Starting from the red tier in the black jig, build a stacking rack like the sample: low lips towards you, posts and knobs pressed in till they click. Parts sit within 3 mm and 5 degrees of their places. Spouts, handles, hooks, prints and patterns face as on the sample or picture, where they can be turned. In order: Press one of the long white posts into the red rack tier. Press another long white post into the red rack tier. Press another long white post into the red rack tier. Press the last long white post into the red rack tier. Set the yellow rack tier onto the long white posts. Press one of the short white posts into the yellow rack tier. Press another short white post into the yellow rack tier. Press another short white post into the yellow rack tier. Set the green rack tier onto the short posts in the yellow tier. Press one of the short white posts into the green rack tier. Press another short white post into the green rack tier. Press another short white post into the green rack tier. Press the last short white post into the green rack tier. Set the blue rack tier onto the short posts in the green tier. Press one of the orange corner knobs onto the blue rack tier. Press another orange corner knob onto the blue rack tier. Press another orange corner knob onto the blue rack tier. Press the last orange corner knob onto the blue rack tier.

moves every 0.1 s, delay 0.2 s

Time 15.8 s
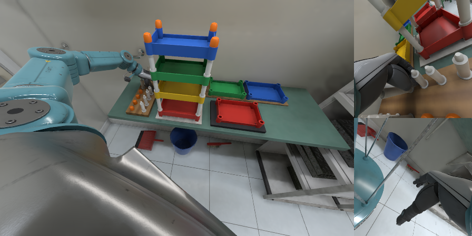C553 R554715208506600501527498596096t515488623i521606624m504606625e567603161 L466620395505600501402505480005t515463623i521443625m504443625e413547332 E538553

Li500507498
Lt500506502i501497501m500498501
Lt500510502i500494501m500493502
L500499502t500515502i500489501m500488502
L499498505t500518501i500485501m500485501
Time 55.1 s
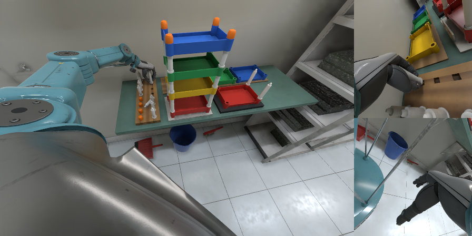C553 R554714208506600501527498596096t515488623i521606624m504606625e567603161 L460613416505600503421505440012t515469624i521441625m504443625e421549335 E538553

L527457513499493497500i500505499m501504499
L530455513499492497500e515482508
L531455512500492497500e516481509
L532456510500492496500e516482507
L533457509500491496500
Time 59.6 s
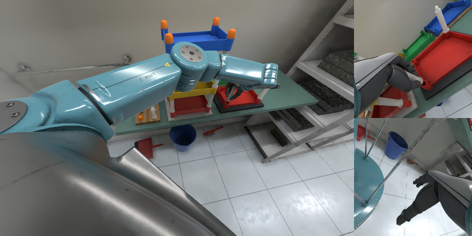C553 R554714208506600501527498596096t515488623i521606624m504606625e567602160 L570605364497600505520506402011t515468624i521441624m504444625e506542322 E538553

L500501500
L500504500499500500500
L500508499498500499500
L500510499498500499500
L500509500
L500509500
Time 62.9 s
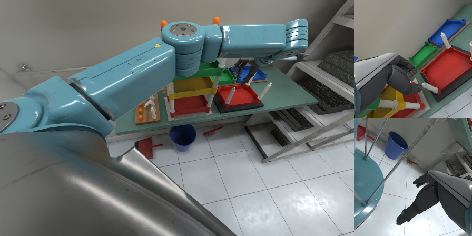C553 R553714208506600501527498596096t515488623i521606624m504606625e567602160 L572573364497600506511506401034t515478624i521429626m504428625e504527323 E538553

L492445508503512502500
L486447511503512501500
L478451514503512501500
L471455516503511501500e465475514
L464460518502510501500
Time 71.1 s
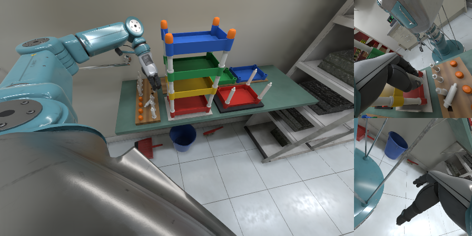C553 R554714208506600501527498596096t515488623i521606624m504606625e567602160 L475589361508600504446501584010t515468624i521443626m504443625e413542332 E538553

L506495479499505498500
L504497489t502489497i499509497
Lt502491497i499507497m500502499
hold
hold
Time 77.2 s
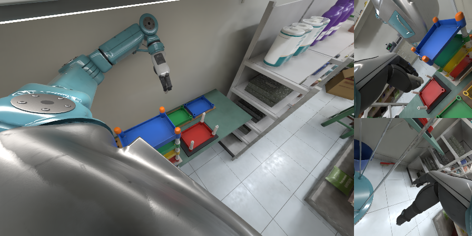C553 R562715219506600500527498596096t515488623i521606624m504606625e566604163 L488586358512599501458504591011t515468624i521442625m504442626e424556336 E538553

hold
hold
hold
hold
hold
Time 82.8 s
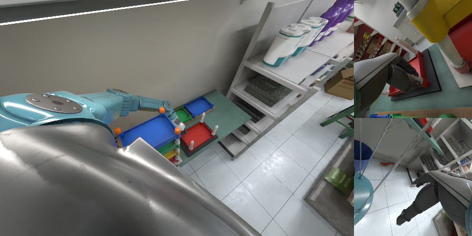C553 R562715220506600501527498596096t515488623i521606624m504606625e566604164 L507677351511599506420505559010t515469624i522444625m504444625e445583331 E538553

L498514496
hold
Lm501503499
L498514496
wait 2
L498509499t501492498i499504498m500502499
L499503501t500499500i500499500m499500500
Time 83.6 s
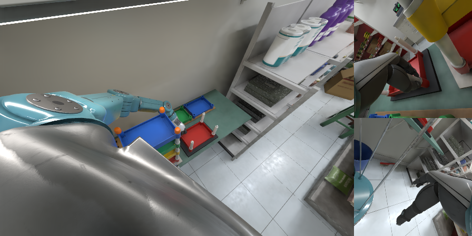C553 R562715220506600501527498596096t515488623i521606624m504606625e566604165 L507677351511599507419505559009t514469624i522446625m504445625e445583331 E538553

L499502501t500501500m500499500
L500499501t500502500i500499500m500498500
L500491501t500502500i500499500m501498500
L500482501t500503500i500498500m500497500
L499471500t500507499i500487499m500490500
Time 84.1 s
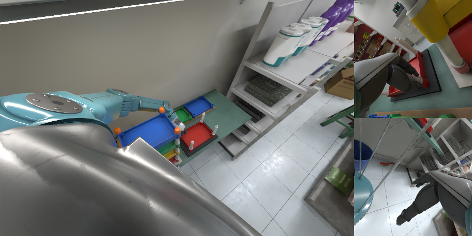C553 R562715219506600501527498596096t515488623i521606624m504606625e566604164 L507675351511599506420505559014t514472625i522443626m504442625e444581331 E538553

L499463500t500506500i499486499m500490500
L500457500t501502500i499490500m500492500e480471511
L499457502i499497500e483471510
L491467508500503504500m500498500
L481480515501507507500i500501500
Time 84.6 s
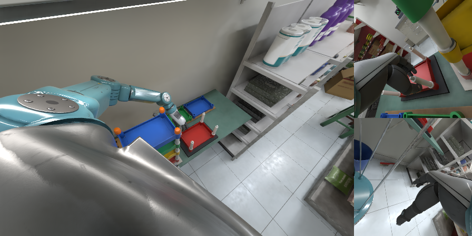C553 R562715219506600501527498596096t515488623i521606624m504606625e566604164 L506655351511599507420504559031t515477624i521430625m504432625e433569336 E538553

L471496521501510510500
L462509523502512512500
L457521516503512511500
L455528507503510508500
L455531495503508506500
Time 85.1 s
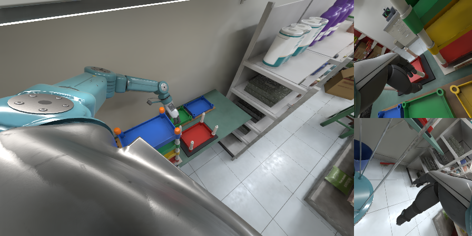C553 R562715219506600501527498596096t515488623i521606624m504606625e566604164 L492653360496600509430491571031t515476624i521431625m504431625e434565338 E538553

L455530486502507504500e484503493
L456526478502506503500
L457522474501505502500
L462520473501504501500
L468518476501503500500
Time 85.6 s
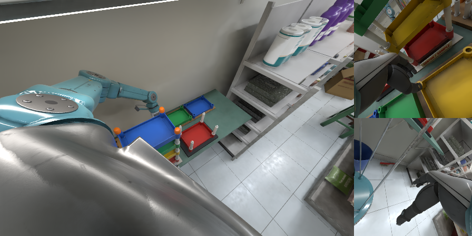C553 R562715219506600501527498596096t515488623i521606624m504606625e566604164 L465669353489598515443482580030t515476624i521431625m504431625e425567333 E538553

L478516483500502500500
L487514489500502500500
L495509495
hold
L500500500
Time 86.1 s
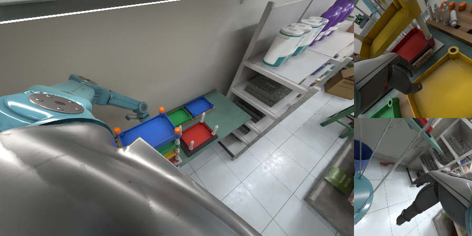C553 R562715219506600501527498596096t515488623i521606624m504606625e566604164 L455677345490598516446481582030t515476624i521431625m504431625e420569329 E538553

hold
L499500499
L496500496499499500500
L492500492498499500500
L488499489498500499500
L486499488497500498500
L487500489
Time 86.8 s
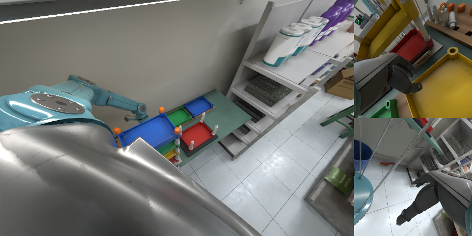C553 R562715219506600501527498596096t515488623i521606624m504606625e566604164 L452677342490598514445483582030t515476624i521431625m504431625e417568328 E538553

L490500492498499499500
L495500495
hold
hold
hold
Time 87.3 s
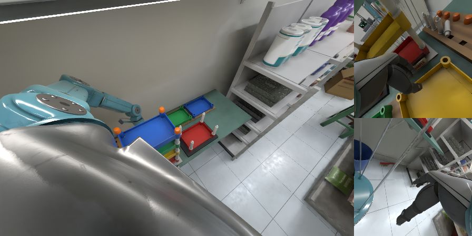C553 R562715219506600501527498596096t515488623i521606624m504606625e566604164 L447677338492599511444486582030t515476624i521431625m504431625e414567327 E538553

L500510500500501499500t500495500i500505500m500504500
L500520500
L500525499t500495500i500505500m500504500e516519499
L501523500t500495500i500505500m500504500
L501516501t500496500i500505500m500504500
L500509500t500496500i500505500m500504500
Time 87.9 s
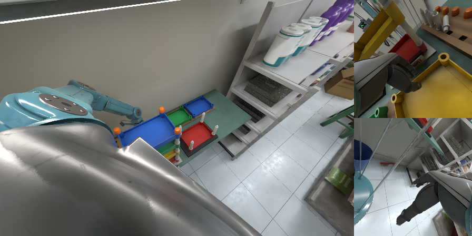C553 R562715219506600501527498596096t515488623i521606624m504606625e566604164 L447685338493599511445487583021t515471624i521436625m504435625e420575326 E538553

Lt500496500i500505500m500504500
Lt500495500i500505500m500504500
Lt500495500i500505500m500504500
Lt500495500i500500499m500505500
Lt499495500i500499500m500505500
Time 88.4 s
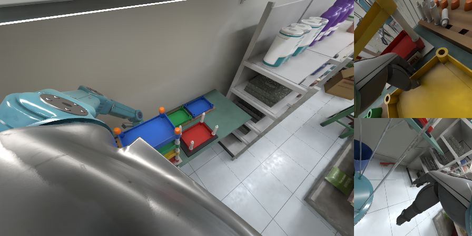C553 R562715219506600501527498596096t515488623i521606624m504606625e566604164 L447689338493599511445487583008t516465625i521443626m504441625e422577326 E538553

Lt499495500i500498500m500505500
Lt500498500m499500500
Lt502481492i499513495m500506497
L500495500t505463478i498525487m501513492
L500488500t508453465i498532480m502519488
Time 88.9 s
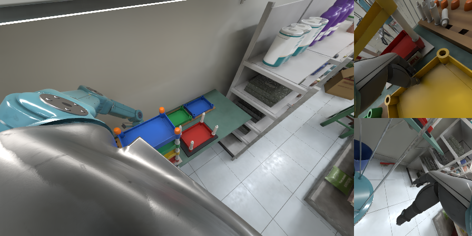C553 R562715219506600501527498596096t515488623i521606624m504606625e566604164 L447688338493599511445487583002t515460625i521442625m504444626e422577326 E538553

L500482500t508455466i498531481
L500479499
L500479500m502518490
L500483500
L500491500
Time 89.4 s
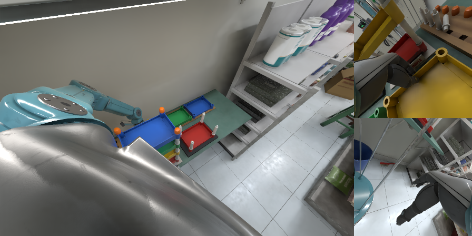C553 R562715219506600501527498596096t515488623i521606624m504606625e566604164 L447681338493599511445487583000t515457623i521446624m503446624e416569327 E538553

hold
hold
hold
L504491502
L509483505
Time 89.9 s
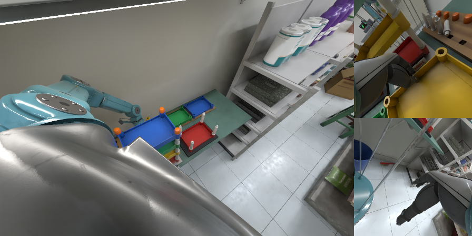C553 R562715219506600501527498596096t515488623i521606624m504606625e566604164 L447677338493599511445487583000t516457623i521446624m504446624e415567327 E538553

L518479512
L528478517500499500500
L537477522500499499500
L542478524500499499500e520499513
L545480525500498499500e525501514
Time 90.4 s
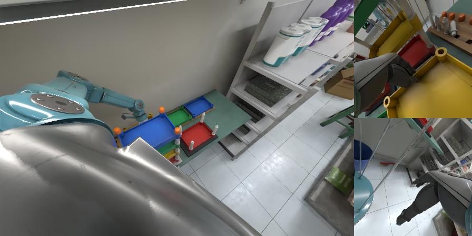C553 R562715219506600501527498596096t515488623i521606624m504606625e566604164 L455669343493599511445487582000t516457623i521446624m504446624e415564329 E538553

L547481525500497499500e527503513
L547482525500496499500e530504512
L547482524500495499500e532503512
L547481523500495499500
L548481522500494499500
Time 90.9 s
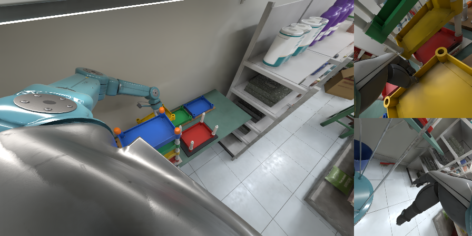C553 R562715219506600501527498596096t515488623i521606624m504606625e566604164 L479659356495599510441489580000t516457623i521446624m504446624e429565336 E538553

L549481521501493499500
L549480520501493500500t507455468
L548479518500491500500
L549477516500489499500
L549476513501488499500e534490503
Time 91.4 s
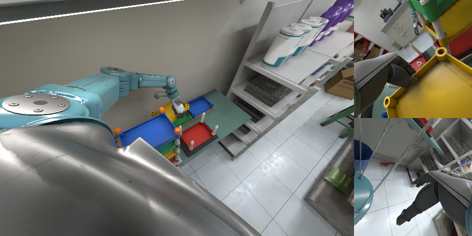C553 R562715219506600501527498596096t515488623i521606624m504606625e566604164 L507647368495600508431491572000t516457623i521446624m504446624e452566341 E538553

L548474511501486499500e532488503
L547473509501484500500e528488501
L545473506501482500500e523488501
L540475503501481499500e515487502
L535477501500481499500e511487502
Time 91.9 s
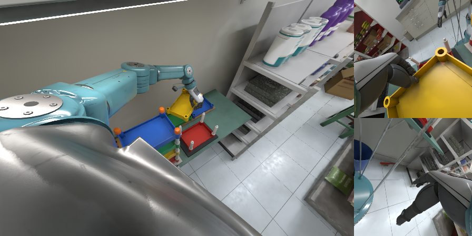C553 R562715219506600501527498596096t515488623i521606624m504606625e566604164 L530636374494600507416492554000t516457623i521446624m504446624e466562341 E538553

L529479500500481500500
L525481498500481500500
L521483497500481500500
L518485497500480500500
L515487497500480500500
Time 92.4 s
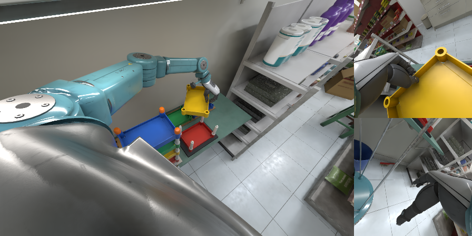C553 R562715219506600501527498596096t515488623i521606624m504606625e566604164 L549623374493600505402492519000t516457623i521446624m504446624e472554342 E538553

L512489496500481500500
L509491496500481500500e502484503
L507493496499481500500e503484502
L505494496499481500500
L503496496499480501500
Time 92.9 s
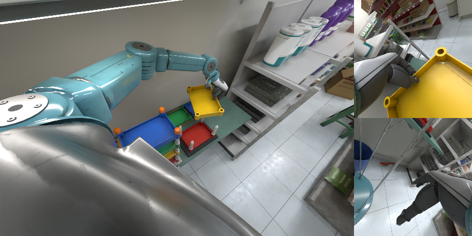C553 R562715219506600501527498596096t515488623i521606624m504606625e566604164 L556617373491600503401492487000t516457623i521446624m504446624e473548343 E538553

L501497497499480501500
L500499497499480500500
L498500497499481500500t506456468
L496502496499481500500
L495502497499480500500
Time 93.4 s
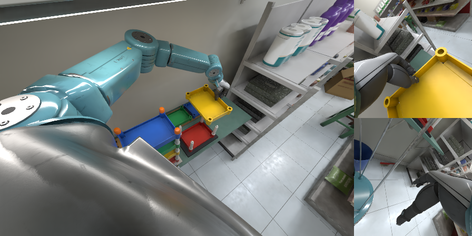C553 R562715219506600501527498596096t515488623i521606624m504606625e566604164 L557616371491600498412491453000t516457623i521446624m504446624e474542344 E538553

L494503497499480501500e502495499
L492505498499481501500e503497499
L491506498499481500500e501500500
L490508498499480500500e501503500
L489508498499480500500e501505500
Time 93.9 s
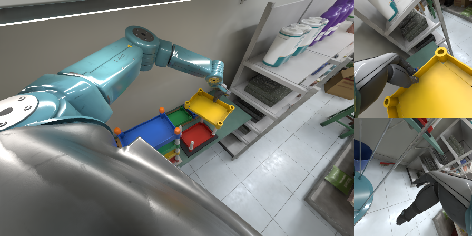C553 R562715219506600501527498596096t515488623i521606624m504606625e566604164 L554618369492599493437490423000t515457623i521446624m504446624e474541344 E538553

L489508498499481500500e501503499
L487510498499481500500
L487510498500481500500
L486512498499481500500
L486512499499481500500
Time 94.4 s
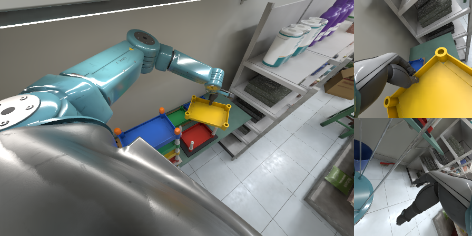C553 R562716219506600501527498596096t515488623i521606624m504606625e566604165 L548624368496599490468489406000t515457623i521446624m504446624e474544343 E538553

L485513499499481500500
L485513498499481500500
L484514498499481500500e501508499
L483516499500481500500e501509499
L483518499500481499500e500510499
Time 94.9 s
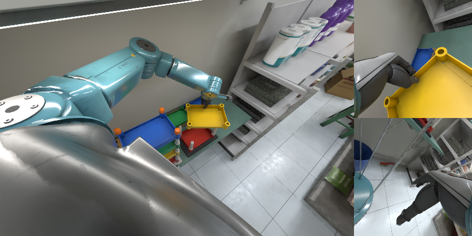C553 R562716219506600501527498596096t515488623i521606624m504606625e566604165 L541630367500599488499488401000t515457623i521446624m504446624e474548343 E538553

L482520499499481499500e499511499
L482521499499481499500
L483522499499482500500
L486523499500485500500
L490522499500490500500
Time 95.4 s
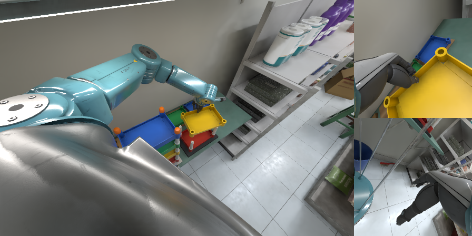C553 R562714219506600501527498596096t515488623i521606624m504606625e566603163 L532639367506599489534488407000t515457623i521446624m504446624e474552342 E538553

L494518499500495499500
L498510500500498499500
L499503500
hold
hold
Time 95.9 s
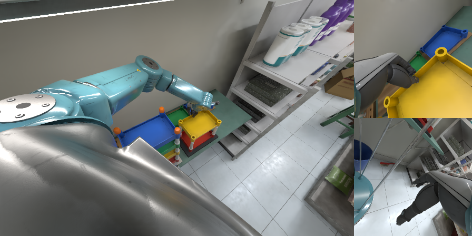C553 R562714219506600501527498596096t515488623i521606624m504606625e566604163 L527649366508599490549487414000t515457623i521446624m504446624e474559340 E538553

L500500499499500499500
L499502498498500499500
L499504498
L500506499
L501507500
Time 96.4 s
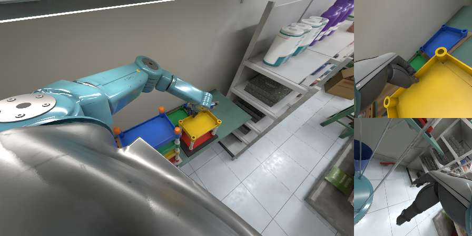C553 R562714219506600501527498596096t515488623i521606624m504606625e566604163 L527649366509599489549486414000t515457623i521446624m504446624e474559340 E538553

L500508500
L500507500
L500506500
L500503500500500499500
hold
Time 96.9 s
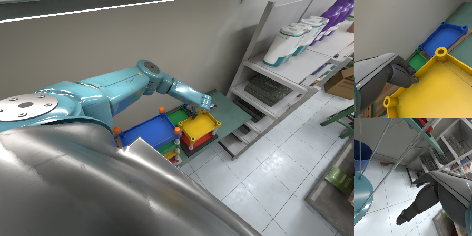C553 R562714219506600501527498596096t515488623i521606624m504606625e566604163 L527653366509599488549486414000t515457623i521446624m504446624e475562339 E538553

hold
Lt505456469m501518489
Lt503465479i499524487m501514492
Lt500487495i500509497m500505498
Lt500501500i500499500m499500500
Lt500501500i500499500m499499500
L500501500t500501500i500498500m500498500
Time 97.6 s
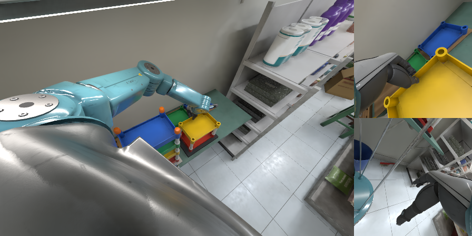C553 R562714219506600501527498596096t515488623i521606624m504606625e566604163 L527654366509599489549486414000t515458624i521445625m504446625e475562339 E538553

Lt500501499i500498500m500498500
Lt500506499i500494500m500494500
Lt500515499i500487500m500488500
Lt500518500i500484500m500485500
Lt500513501i500489501m500490501
Lt500506501i500496501
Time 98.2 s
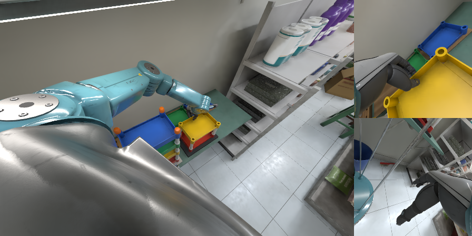C553 R562714219506600501527498596096t515488623i521606624m504606625e566604163 L527654366509599488549485414018t515469623i521435625m504436625e475562339 E538553

Li500501501
hold
Li500501500
L500498500
L500493500
L500486500e498489504
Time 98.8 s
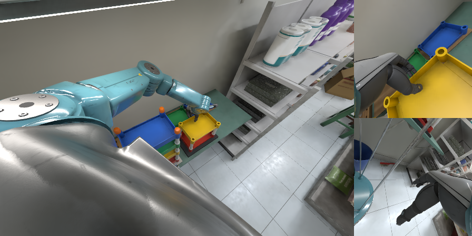C553 R562714219506600501527498596096t515488623i521606624m504606625e566604163 L527654366509599488549485414034t515478624i521429626m504429626e475562339 E538553

L500478500e496484506
L501473501500501500500e494481507
L504472507499505500500
L508473514498510500500
L513474520498515500500
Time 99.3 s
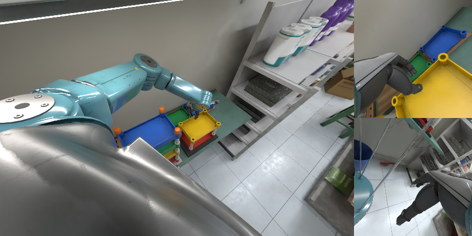C553 R562715219506600501527498596096t515488623i521606624m504606625e566604164 L527644366510599488547485413034t515478624i521429626m504429626e472555342 E538553

L515476524498518500500
L514477524497519499500
L513479523497519499500
L511480522498519500500
L510481520499520500500
